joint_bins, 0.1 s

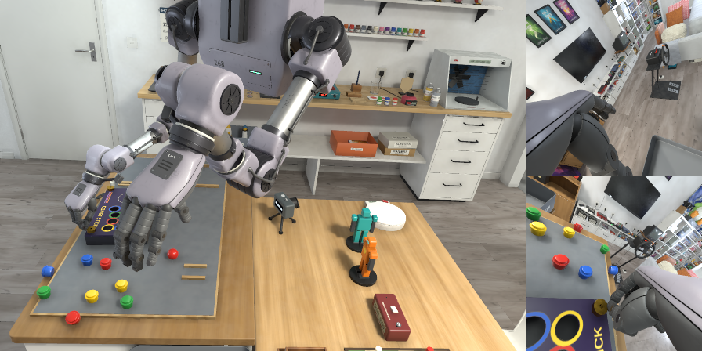R joints -17 18 95 23 -40 -9, 370 -369 954, 1 -1 -100, 99 13 1, 0, tips 20 54 116, 21 59 124, 5 35 113, -12 43 56, -28 41 51. L joints 40 -3 105 -3 -108 -1, 590 254 1362, 0 0 -100, -100 0 0, 96, tips 15 12 123, 26 -105 124, 5 -106 125, -16 -106 122, -40 -102 103. Torso joints 747. Base. Camera 882 625 1723, -73 -48 -48, -58 81 7

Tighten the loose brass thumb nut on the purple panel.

128 128 128 128 128 128 1 126 129 129 128 128 129 128 127 128 128 128 128 128 128 128 128 128 128 128 128 128 255 128 128 128 128 128 128 128 128 128 128 128 128 128 128 128 128 128 128 128
